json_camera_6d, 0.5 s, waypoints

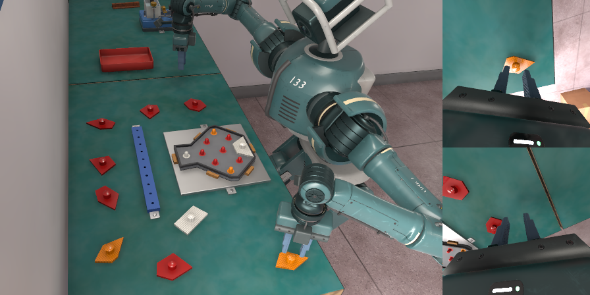R -139 -297 1348, -8 76 65, 6 -64 76, 30. L 164 227 858, -8 76 64, 97 21 -12, 28. Base. Camera 762, 8 -76 -64
{"right": {"position": [-0.139, -0.297, 1.348], "rotation": [-0.995, -0.097, -0.006, 0.058, -0.644, 0.763], "gripper": 0.030}, "left": {"position": [0.164, 0.227, 0.858], "rotation": [0.224, -0.614, 0.757, 0.971, 0.207, -0.120], "gripper": 0.028}, "base": [0.000, 0.000, 0.000]}

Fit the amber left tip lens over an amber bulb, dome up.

{"right": {"position": [-0.139, -0.297, 1.348], "rotation": [-0.995, -0.096, -0.005, 0.058, -0.645, 0.762], "gripper": 0.030}, "left": {"position": [0.161, 0.249, 0.876], "rotation": [0.232, -0.610, 0.758, 0.970, 0.208, -0.130], "gripper": 0.028}, "base": [0.000, 0.000, 0.000]}
